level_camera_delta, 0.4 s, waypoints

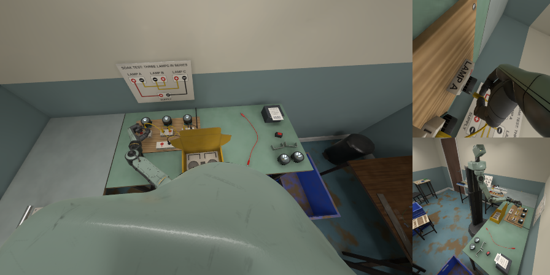R -403 758 524, 41 24 88, -91 0 42, 0, tips 23 42 129, 25 65 132, 8 54 75, -14 52 67. Base. Camera 850, 0 86 50, 100 0 0

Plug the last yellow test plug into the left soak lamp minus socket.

R500511499499500501501t501507497i502492495m500500500r500500500 B500500500
